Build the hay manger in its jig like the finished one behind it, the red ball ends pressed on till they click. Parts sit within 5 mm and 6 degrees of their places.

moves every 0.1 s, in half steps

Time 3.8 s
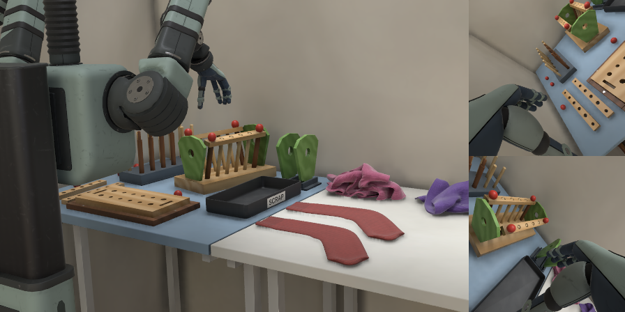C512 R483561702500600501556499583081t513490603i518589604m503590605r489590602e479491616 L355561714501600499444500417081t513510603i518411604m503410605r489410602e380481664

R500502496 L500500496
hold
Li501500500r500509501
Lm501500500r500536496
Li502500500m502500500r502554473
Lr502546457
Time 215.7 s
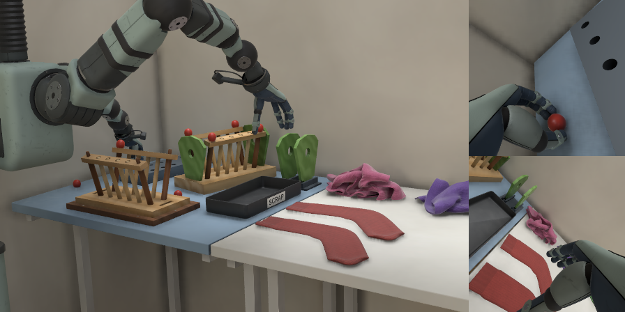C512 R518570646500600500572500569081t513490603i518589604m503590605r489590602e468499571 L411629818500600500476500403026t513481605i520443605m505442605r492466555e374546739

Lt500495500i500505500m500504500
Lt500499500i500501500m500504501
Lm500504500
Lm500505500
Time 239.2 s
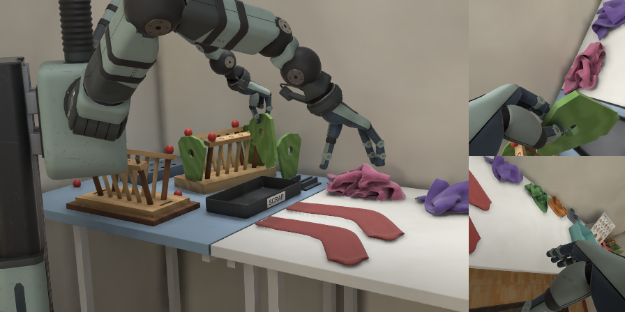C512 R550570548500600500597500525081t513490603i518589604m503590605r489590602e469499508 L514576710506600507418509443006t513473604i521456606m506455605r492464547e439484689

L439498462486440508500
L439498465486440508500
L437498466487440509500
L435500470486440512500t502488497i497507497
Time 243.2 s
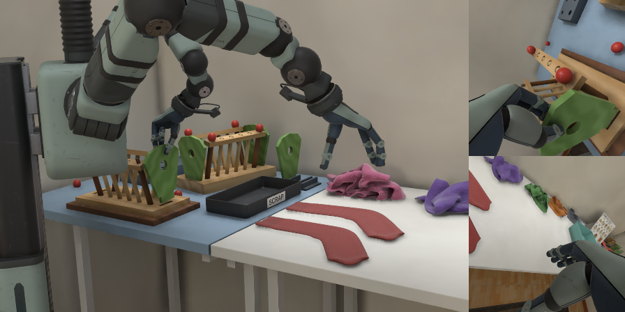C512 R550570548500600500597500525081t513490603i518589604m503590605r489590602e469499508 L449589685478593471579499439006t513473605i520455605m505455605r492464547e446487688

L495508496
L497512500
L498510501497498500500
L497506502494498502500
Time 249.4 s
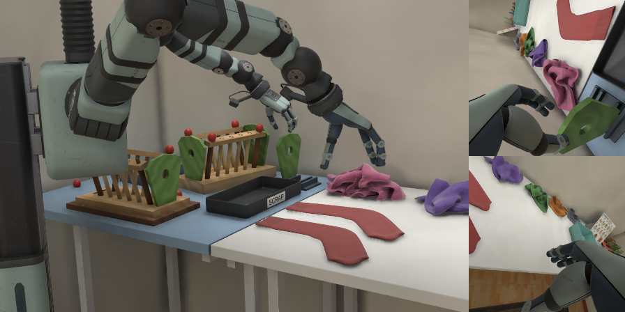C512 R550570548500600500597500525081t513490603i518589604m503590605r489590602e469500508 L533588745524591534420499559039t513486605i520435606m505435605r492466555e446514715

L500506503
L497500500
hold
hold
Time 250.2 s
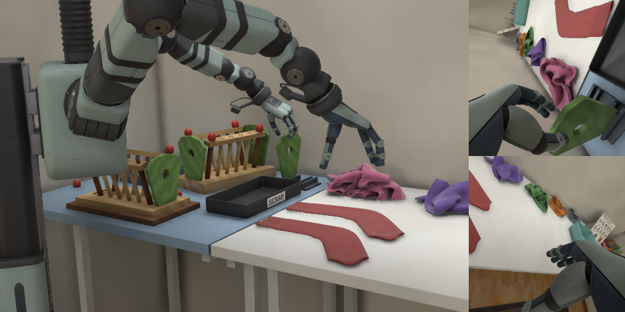C512 R549570548500600500597500525081t513490603i518589604m503590605r489590602e469500508 L534592746525591533420500560034t513484605i520438606m505438605r492466555e448518716

L511540512t500495500i500507500m500505500
L505526507t500495500i500507500m500505500
Lt500495500i500507500m500505500
Lt500495500i500507500m500505500
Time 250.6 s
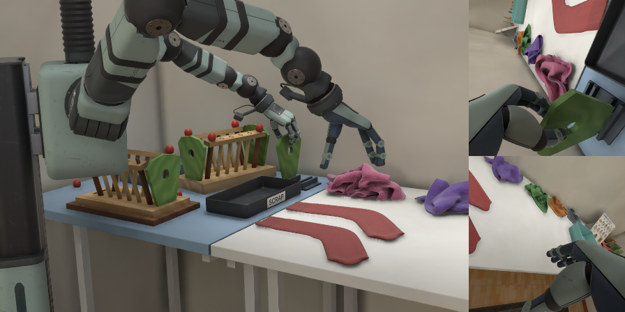C512 R550570548500600500597500525081t513490603i518589604m503590605r489590602e469499508 L536598748525591533420500560020t513478605i520447606m505444605r492466555e450524717

Lt500495500i500507500m500505500
Lt500495500i500507500m500505500
Lt500495500i500507500m500505500
Lt500494500i500507499m500505500
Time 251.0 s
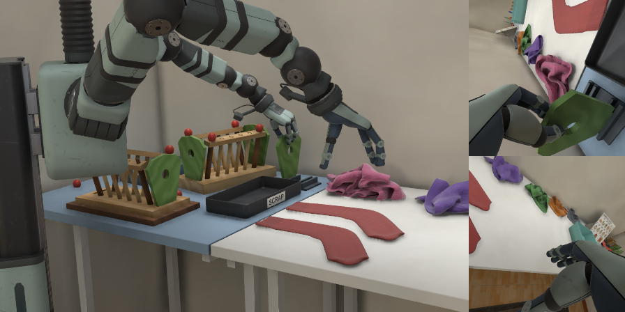C512 R550570548500600500597500525081t513490603i518589604m503590605r489590602e469500508 L536598748525591533420500560009t513473605i521453607m505450605r492466555e450524717

Lt500499500i499503499m500505500
Lm500506500
Lt500499499i499501499m500506500
Lt500491498i499505499m500501499
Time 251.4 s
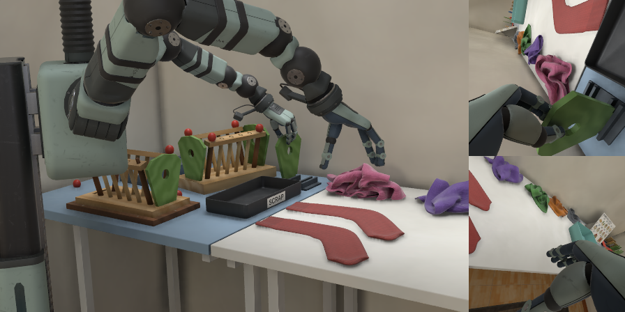C512 R549570548500600500597500525081t513490603i518589604m503590605r489590602e469500508 L535598748525591533420500560008t513475605i520455606m506455606r492466555e450524717

Lt501485496i499507498m499501498r500500498
Lt501482495i498508498m499503497
Lt501484495i498509497m499505497r500500497
L497498500
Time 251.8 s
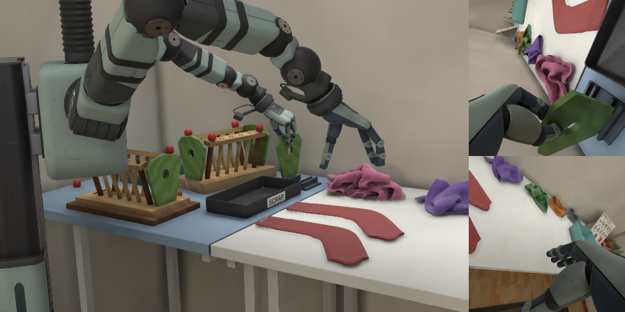C512 R550570548500600500597500525081t513490603i518589604m503590605r489590602e469500508 L536598748525591533420500560005t512472605i520455607m505454605r492466553e450524717

L498484501t501486496m500506497r500500498
L497466500r500500498
L497446495
L494434485t502485495i498507497r500500498
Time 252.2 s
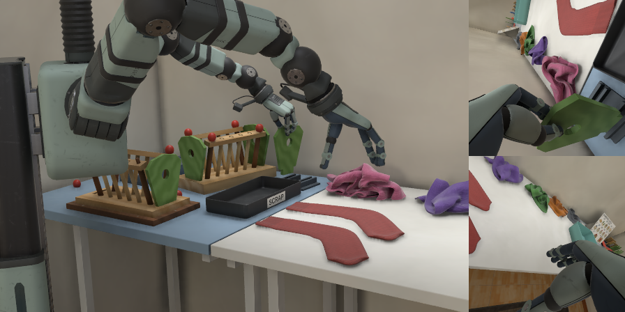C512 R550570548500600500597500525081t513490603i518589604m503590605r489590602e469500508 L535589747525591533420501559005t511473605i521456606m506453605r492466551e449520716

L489428464
L484428445t503485495r500500498
L478432435e464428476
L478436430e462434473
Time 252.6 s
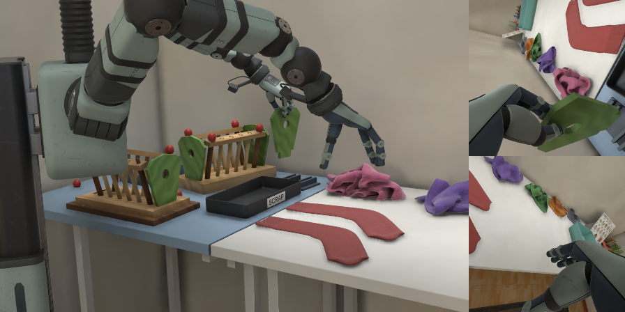C512 R550570548500600500597500525081t513490603i518589604m503590605r489590602e469499508 L533576737525591533420500560005t512472605i521455606m506453606r492466549e442505711

L479442432r500499498e468440469
L480446436e473448468
L484458450e477462474
L489472466e486476480
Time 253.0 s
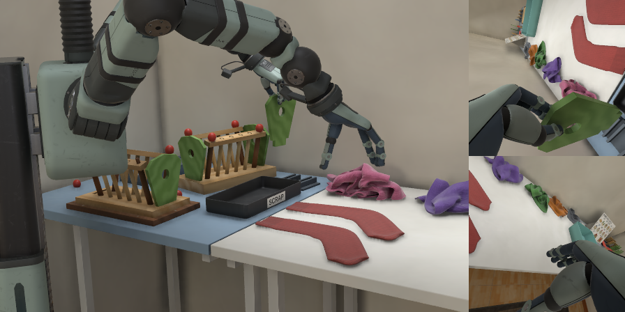C512 R549570548500600500597500525081t513490603i518589604m503590605r489590602e469499508 L528564724525591533420500560005t512472605i521455606m506453606r492465547e435493705

L493486483t503486495i497508497r500499500e495488489
Le499496496
hold
L498502501499500498500
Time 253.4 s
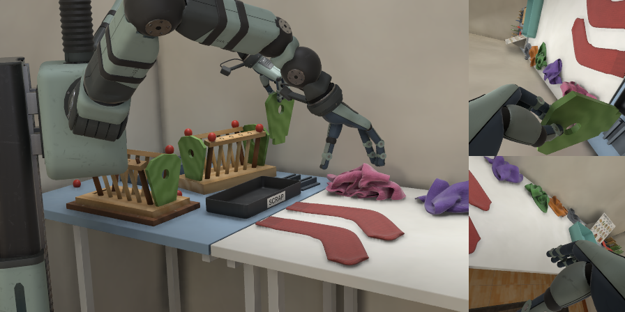C512 R550570548500600500597500525081t513490603i518589604m503590605r489590602e469499508 L528562722525591533420500560005t512472605i520455606m506453605r492464547e434492704

hold
hold
B493500500
B481501500
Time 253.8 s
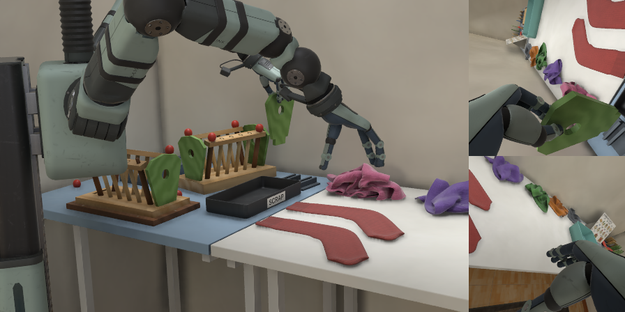C512 R549571548499600500597501525081t513490603i518589604m503590605r489590602e468499508 L527563722525591533420501560005t512472605i520455606m506453605r492464547e433492704

B468503499
B457504499
B447504499
B441504500
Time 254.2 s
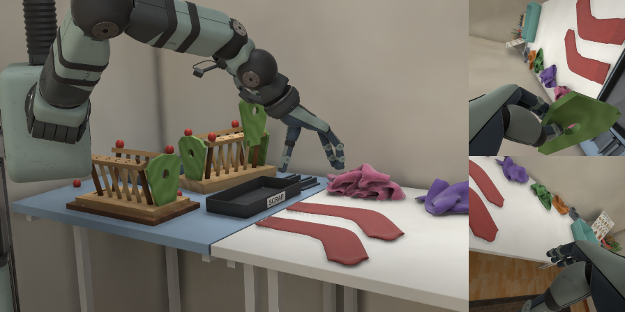C512 R531570544500600500597500525081t513490603i518589604m503590605r489590602e450500504 L510562718526591533420501560005t512472605i520455606m506453605r492464547e415491701

B439505499
B439505499
B442504499
B448504500
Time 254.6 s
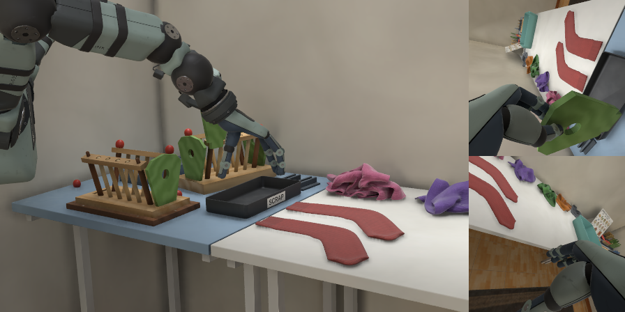C512 R504570538500600500597500524081t513490603i518589604m503590605r489590602e424499500 L483562712526591533420501560005t513472605i520455606m506453605r492464547e390492696

B457504499
B467503499
B480502500
B492500500
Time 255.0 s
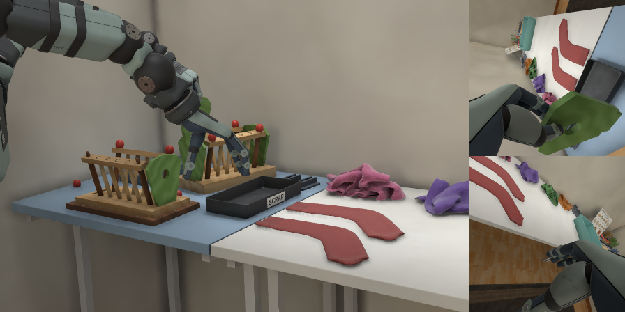C512 R489570537500600500597500524081t513490603i518589604m503590605r489590602e409500497 L468562711526591532420501560005t513472605i520455606m506453605r492464547e375492694

hold
hold
hold
hold
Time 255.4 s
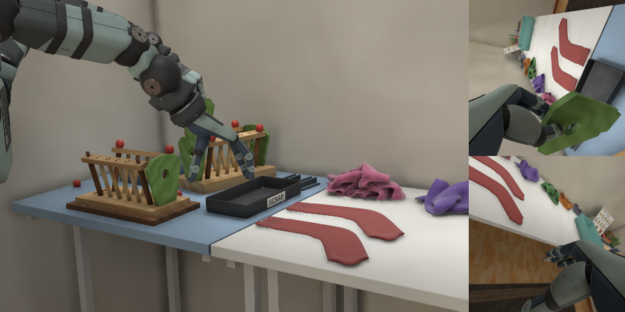C512 R491571537499600500597501524081t513490603i518589604m503590605r489590602e409500497 L470563711525591532420501560005t513472605i520455606m506453605r492464547e376492693

Lt502486496m499507496
hold
hold
hold
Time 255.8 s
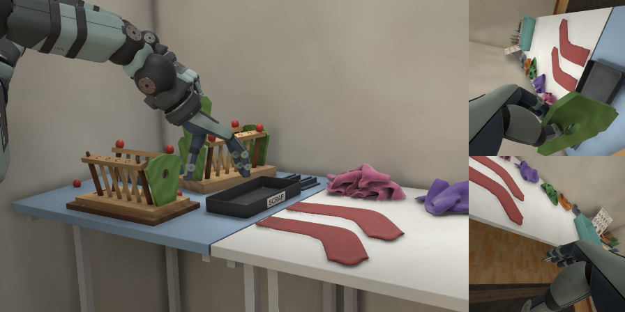C512 R489570536500600500597500524081t513490603i518589604m503590605r489590602e409500497 L469562710526591533420501560005t512472605i520455606m505454605r492464547e375492693

hold
L481490501
L461476503
L434464508
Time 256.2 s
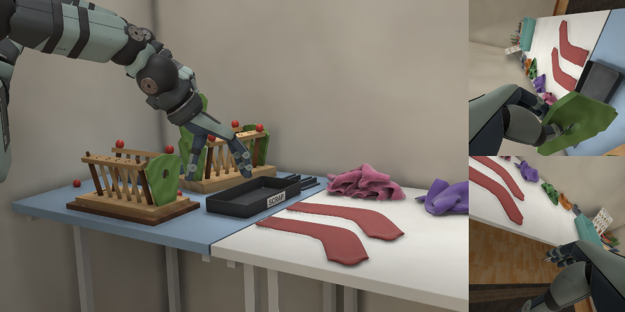C512 R490570536500600500597500524081t513490603i518589604m503590605r489590602e409499497 L464559711526591533420501560005t512472605i520455606m505454605r492464547e371490693

L418462509
L420466508e434472483
L433474509e473458445
L435476509501500502500e512448413
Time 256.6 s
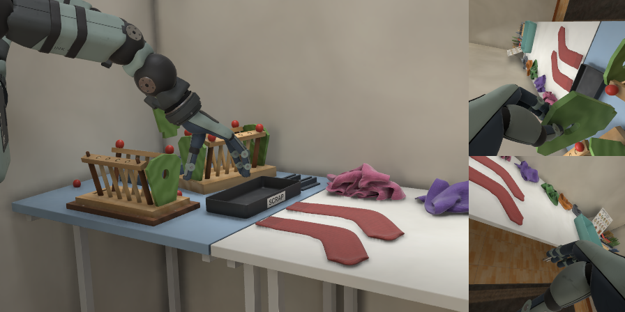C512 R489570537500600500597500524081t513490603i518589604m503590605r489590602e409500497 L447552714526591533420501560005t512472605i520455606m505454605r492464547e359483688

L423472508e522454403
L405472508e517466417
L392478511e509478437
L389486513501500502500e503486456
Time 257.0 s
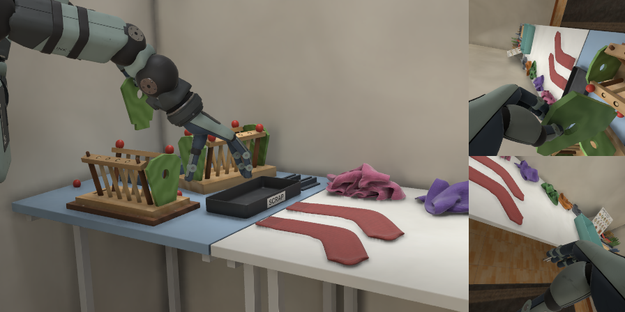C512 R489570536500600500597500524081t513490603i518589604m503590605r489590602e409499497 L427546716525591534420500560005t512472605i520455606m505454605r492464547e362475670

L391500516e503494473
L394514514e510500490
L402534514498500501500e512504506
L413550513500498503500e501506522
